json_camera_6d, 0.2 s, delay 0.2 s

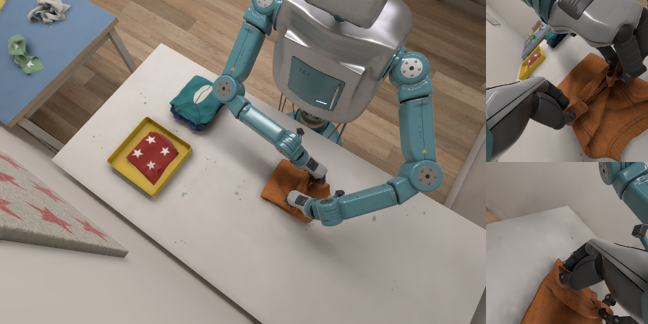R 267 55 1179, 13 40 91, 82 47 -32, 0, tips 16 42 123, 20 56 125, 4 55 124. L 196 157 1146, 9 37 92, 83 49 -28, 0, tips 16 -41 122, 20 -56 125, 4 -55 125. Base. Camera 1196, -5 -34 -94
{"right": {"position": [0.267, 0.055, 1.179], "rotation": [0.556, -0.788, 0.264, 0.821, 0.470, -0.324], "gripper": 0.000, "thumb": [0.016, 0.042, 0.123], "index": [0.020, 0.056, 0.125], "middle": [0.004, 0.055, 0.124]}, "left": {"position": [0.196, 0.157, 1.146], "rotation": [0.554, -0.790, 0.262, 0.828, 0.488, -0.277], "gripper": 0.000, "thumb": [0.016, -0.041, 0.122], "index": [0.020, -0.056, 0.125], "middle": [0.004, -0.055, 0.125]}, "base": [0.000, 0.000, 0.000]}

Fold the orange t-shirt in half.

{"right": {"position": [0.271, 0.058, 1.180], "rotation": [0.556, -0.788, 0.264, 0.821, 0.471, -0.324], "gripper": 0.000, "thumb": [0.017, 0.055, 0.117], "index": [0.020, 0.044, 0.120], "middle": [0.004, 0.051, 0.122]}, "left": {"position": [0.200, 0.160, 1.147], "rotation": [0.554, -0.790, 0.262, 0.827, 0.488, -0.277], "gripper": 0.000, "thumb": [0.018, -0.054, 0.117], "index": [0.021, -0.045, 0.121], "middle": [0.004, -0.050, 0.123]}, "base": [0.000, 0.000, 0.000]}
